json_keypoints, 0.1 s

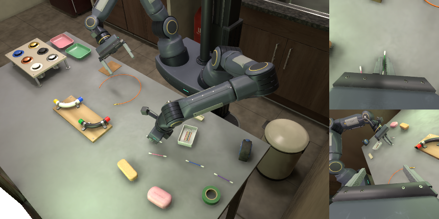R 413 -106 165, 7 86 -50, 85 -31 -43, 110. L 517 203 15, 14 -44 -89, -95 -30 0, 9. Camera 874 746 901, -41 -52 -75, -73 68 -7
{"right": {"points": [404.9, -209.7, 224.7, 358.3, -85.5, 192.7, 468.6, -126.4, 137.4]}, "left": {"points": [500.8, 255.7, 121.7, 503.7, 198.3, 15.4, 531.3, 207.1, 15.3]}}

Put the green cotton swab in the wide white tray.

{"right": {"points": [404.8, -209.7, 224.6, 358.2, -85.5, 192.6, 468.6, -126.3, 137.5]}, "left": {"points": [500.7, 255.6, 121.7, 507.8, 199.5, 15.4, 527.0, 205.6, 15.3]}}
